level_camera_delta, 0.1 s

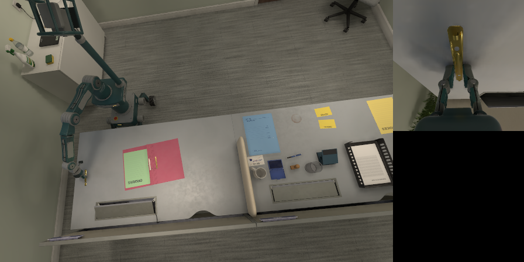R -1087 1538 87, 7 91 -40, 98 0 18, 13. Base. Camera 2302, -8 95 29, 100 9 0

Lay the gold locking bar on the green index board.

R500506501501500500494 B500500500
